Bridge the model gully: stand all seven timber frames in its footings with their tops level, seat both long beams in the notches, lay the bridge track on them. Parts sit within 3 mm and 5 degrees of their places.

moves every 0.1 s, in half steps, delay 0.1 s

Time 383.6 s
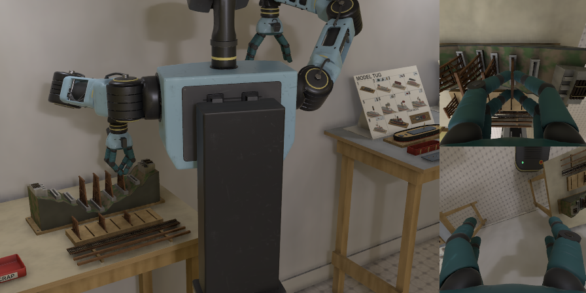C520 R539596728500600500403500477112t519434631i519566631m481566631r481434631e588556670 L416687710499600499585501553000t519507630i519492631m481492631r481507631e396601643

hold
L501500497
hold
Lt500494497i500511495m500512495r500488494
Lt500498499i500504498m500504498r500496498
Lt500501500i500499500m500499500r500501500
Lt500503500i500497500m500497500r500503500
Lt500505500i500495500m500495500r500505500
Lt500508500i500492500m500493500r500509500
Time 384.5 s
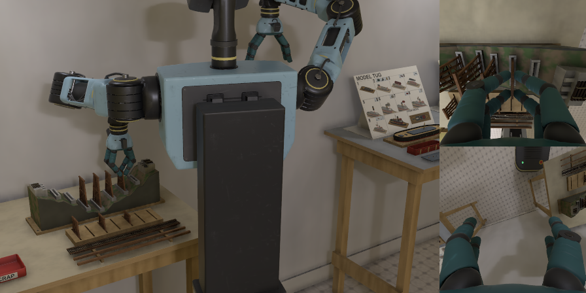C520 R539596728500600500403500477112t519434631i519566631m481566631r481434631e588556670 L416687710499600499585501553008t519511631i519488631m481488631r481511631e396602643

Lt500506500i500495500m500495500r500506500
hold
L500494496
L498478492
L496456487501500497500
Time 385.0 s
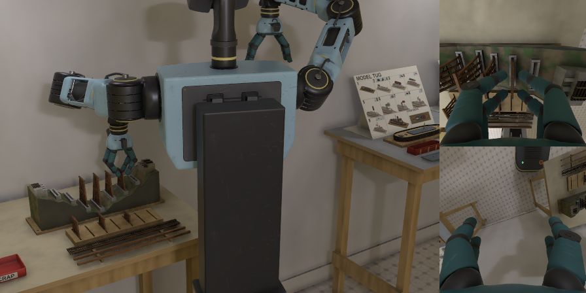C520 R539596728500600500403500477112t519434631i519566631m481566631r481434631e588556670 L416686709499600499585501553016t519516631i519484631m481484631r481516631e396601642

L487438464e466462468
L477432440
L463448411
L455470391
L450498382
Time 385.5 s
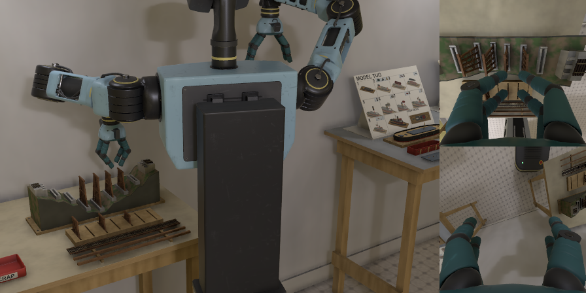C520 R539596728500600500403500477112t519434631i519566631m481566631r481434631e588556670 L410675694500600501585500553016t519516631i519484631m481484631r481516631e385594629

L451516379
L452528381
L452536381497498499500
L453544383
L454548384
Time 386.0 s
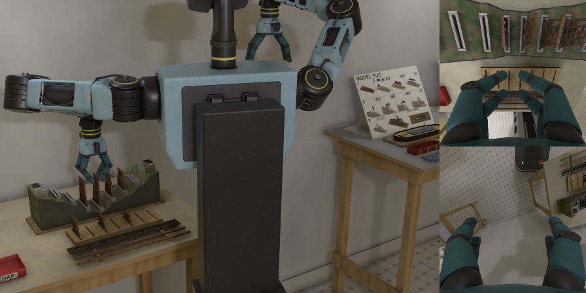C520 R539596728500600500403500477112t519434631i519566631m481566631r481434631e587556670 L400681671500600501584500554016t519516631i519484631m481484631r481516631e376596604

L457550390
L460550397
L469546415
L475540436
L486534462
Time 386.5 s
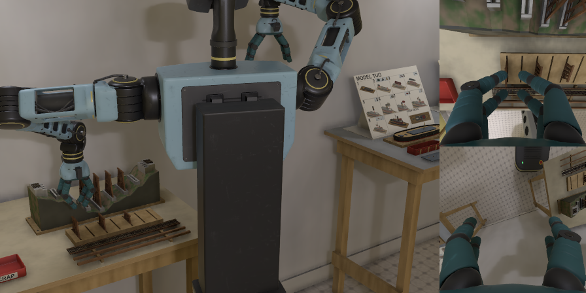C520 R539596728500600500403500477112t519434631i519566631m481566631r481434631e587556670 L391692650500600500584500554016t519516631i519484631m481484631r481516631e376598586

L496532482
L500524496
L502514499
L502506499
hold
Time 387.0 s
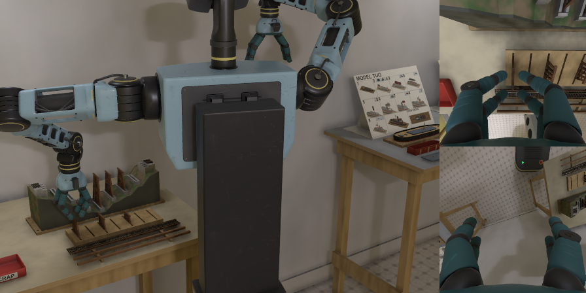C520 R539596728500600500403500477112t519434631i519566631m481566631r481434631e587556670 L391696649500600500584500554016t519516631i519484631m481484631r481516631e376599587

hold
hold
hold
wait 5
L502512499
L502524499
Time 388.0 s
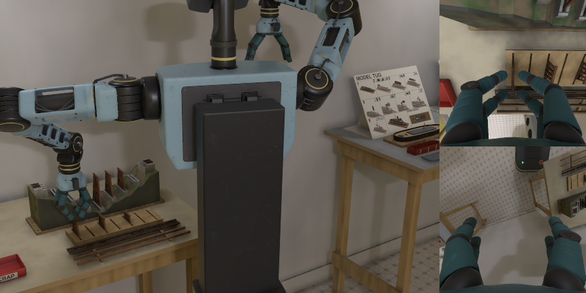C520 R539596728500600500403500477112t519434631i519566631m481566631r481434631e587556670 L391697649500600500584500554016t519516631i519484631m481484631r481516631e376599587

L502532499
L502528499
L502518499
hold
hold
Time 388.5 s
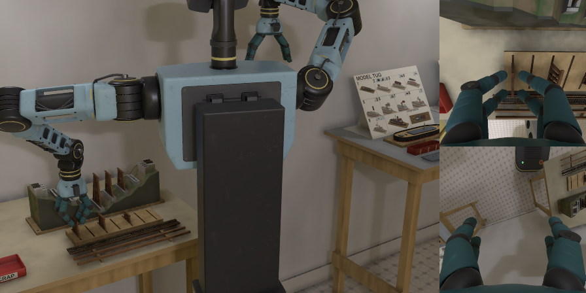C520 R539596728500600500403500477112t519434631i519566631m481566631r481434631e587556670 L391702649500600500584500554016t519516631i519484631m481484631r481516631e375600591

Lt500496501i500504501m500505500r500495500
hold
Lt500496500i500505500m500505500r500495500
Lt500494500i500506500m500505500r500494500
Lt500494500i500506500m500505500r500495500
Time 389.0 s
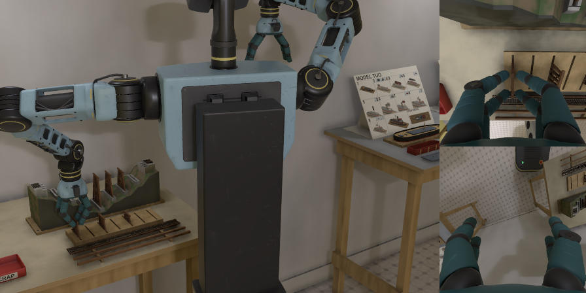C520 R539596728500600500403500477112t519434631i519566631m481566631r481434631e587556670 L391702649500600500584500554006t519511631i519489631m481489631r481510631e375600591

Lt500495500i500506500m500505500r500494500
L501496497t500498499i500502499m500502499r500498499
L501478497t500495497i500508496m500508496r500492496
L500458500t500491496i500514493m500514493r500486493
L498436510t500490495i500517491m500517491r500483491
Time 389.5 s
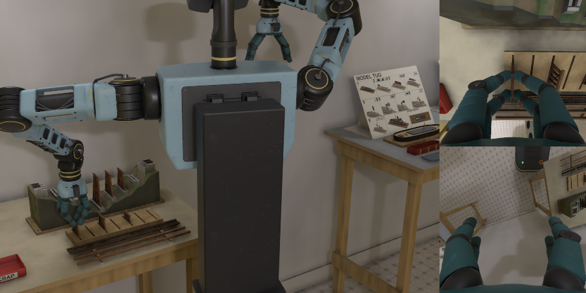C520 R539596728500600500403500477112t519434631i519566631m481566631r481434631e587556670 L391699649500600500584500554000t519508631i519492631m481492631r481508631e376599589

L494424523m500516492r500484492
L484424553
L475430579
L466442604
L464452612
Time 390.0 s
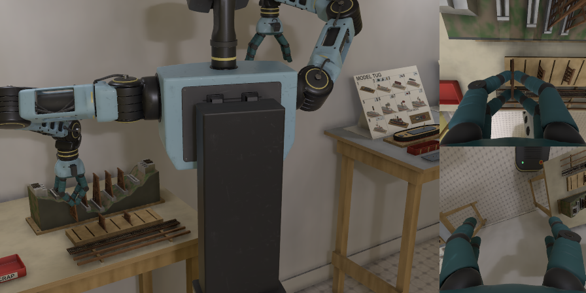C520 R539596728500600500403500477112t519434631i519566631m481566631r481434631e587556670 L387685659500600500584500554000t519507631i519492631m481492631r481507631e375598593

L462460613e506488598
L466468606e513490598
L470478588e516494586
L480490568e516498568
L488506539
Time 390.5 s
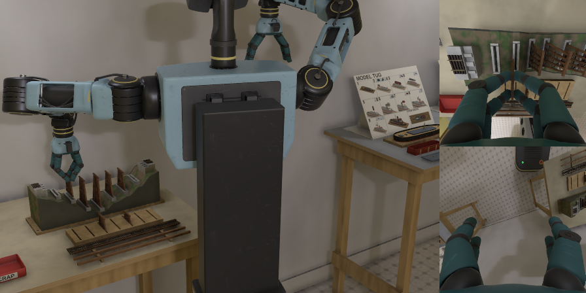C520 R539596728500600500403500477112t519434631i519566631m481566631r481434631e588556670 L379679683501600499584500554000t519507631i519492631m481492631r481507631e378596612

L495518516
L498522501
L501516497
L501508497
hold
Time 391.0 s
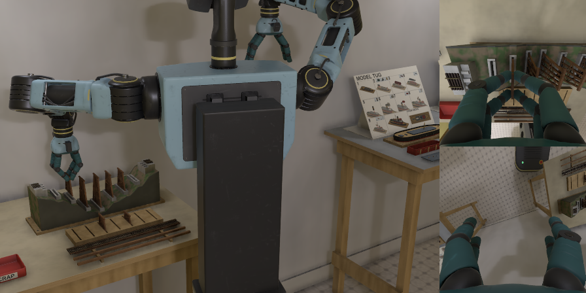C520 R539596728500600500403500477112t519434631i519566631m481566631r481434631e588556670 L378682685500600499584500554000t519507631i519492631m481492631r481507631e379597615

hold
hold
L504506498501500502500
L504512498499500503500
L504518498
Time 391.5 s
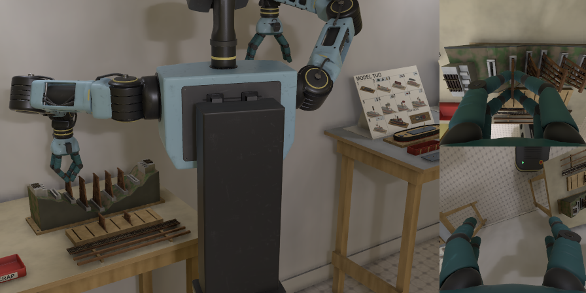C520 R539596728500600500403500477112t519434631i519566631m481566631r481434631e588556670 L378683686500600500584501554000t519507631i519492631m481492631r481507631e379597615

L502518499
L501518497
L501516497
L501510497
hold
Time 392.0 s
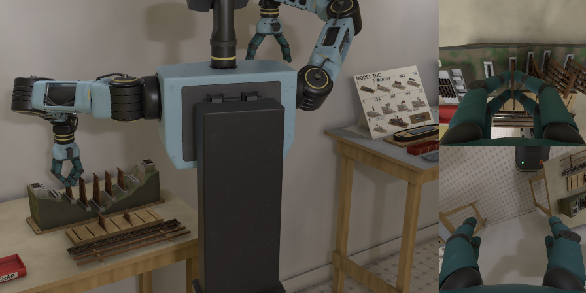C520 R539596728500600500403500477112t519434631i519566631m481566631r481434631e588556670 L378687686499600499584501554000t519507631i519492631m481492631r481507631e379599616

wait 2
Lt500495498i500508496m500508496r500492496
Lt500499500i500501500m500499500r500499500
Lt500502500i500498500m500498500r500502500
Lt500504500i500496500m500496500r500504500
Lt500508500i500493500m500494500r500508500
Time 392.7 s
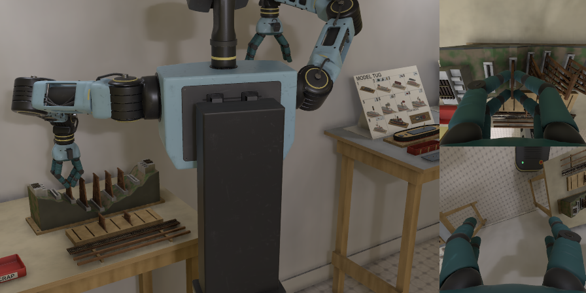C520 R539596728500600500403500477112t519434631i519566631m481566631r481434631e588556670 L378687686499600499584501554003t519509631i519490631m481490631r481509631e379599617

Li500494500m500494500
Lm500496500
hold
L503488496
L506468495502500499500
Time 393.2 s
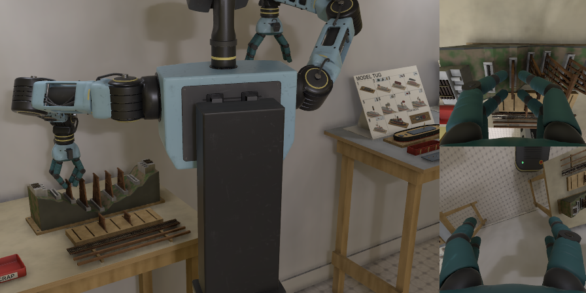C520 R539596728500600500403500477112t519434631i519566631m481566631r481434631e588556670 L378687686499600499584501554016t519516631i519484631m481484631r481516631e379599616

L519450484
L540440467
L561456448
L581486433
L588520425499500498500
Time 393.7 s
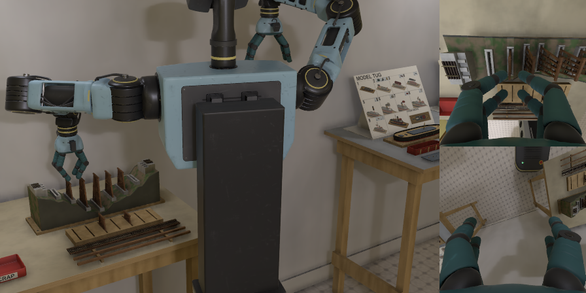C520 R539596728500600500403500477112t519434631i519566631m481566631r481434631e588556670 L387678678499600501584501554016t519516631i519484631m481484631r481516631e376596607

L590546424
L584560427
L579566434
L566564445
L550558457
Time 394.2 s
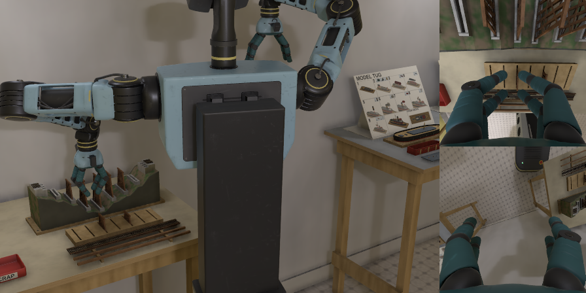C520 R539596728500600500403500477112t519434631i519566631m481566631r481434631e587556670 L403689665499600500584500554016t519516631i519484631m481484631r481516631e376599602

L531548473e503506519
L515540486e504506522
L506528495
L502520495
L501510497
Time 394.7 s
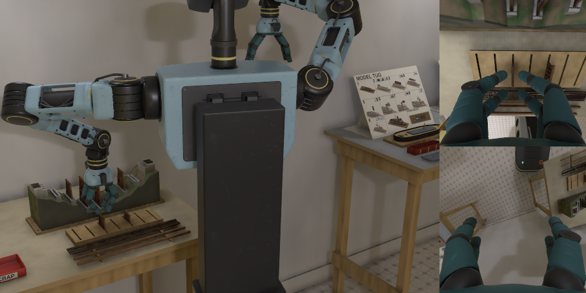C520 R539596728500600500403500477112t519434631i519566631m481566631r481434631e587556670 L409699660500600500584500554016t519516631i519484631m481484631r481516631e377601606

hold
hold
hold
L502510499
L502522499
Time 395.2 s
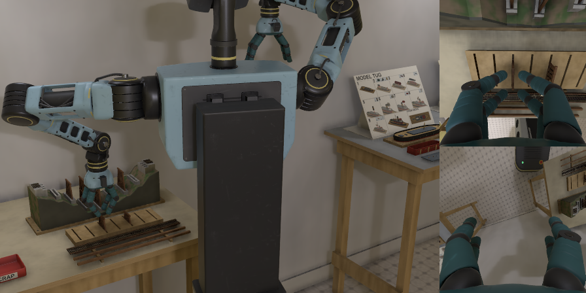C520 R539596728500600500403500477112t519434631i519566631m481566631r481434631e587556670 L408700660500600500584500554016t519516631i519484631m481484631r481516631e377601606

L501532497
L501530497
L501520497
hold
hold
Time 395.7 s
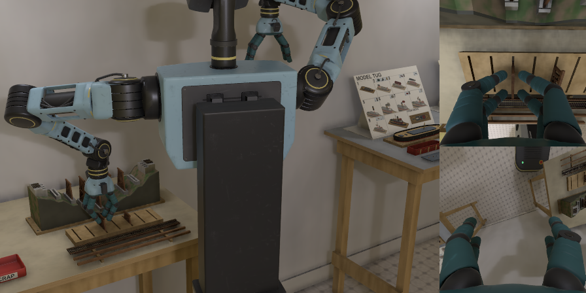C520 R539596728500600500403500477112t519434631i519566631m481566631r481434631e587556670 L408705660500600500584500554016t519516631i519484631m481484631r481516631e377603609

Lt500495500i500506500m500505500r500494500
hold
Lt500495500i500506500m500505500
Lt500495500i500506500m500505500r500494500
Lt500495500i500506500m500505500r500494500
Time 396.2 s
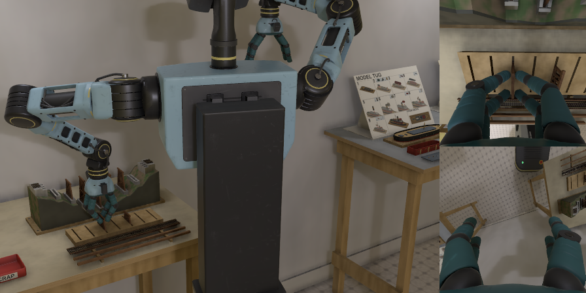C520 R539596728500600500403500477112t519434631i519566631m481566631r481434631e587556670 L409705660500600500584500554004t519510631i519490631m481489631r481510631e377603608

Lt500495500i500506500m500505500r500494500
Lt500499499i500503499m500502499r500497499
Lt500495497i500509495m500508496r500492495
Lt500491496i500515492m500514493r500486493
Lt500489495i500518491m500516492r500483491
L501494497t500490495i500517491
L501476497
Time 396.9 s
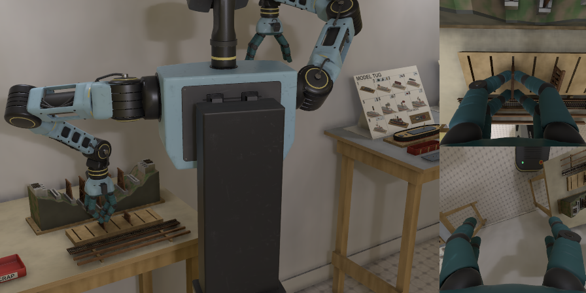C520 R539596728500600500403500477112t519434631i519566631m481566631r481434631e587556670 L408705660500600500584500554000t519507631i519492631m481492631r481507631e377603608

L501454502
L505432515
L511420532
L519414557
L527416582
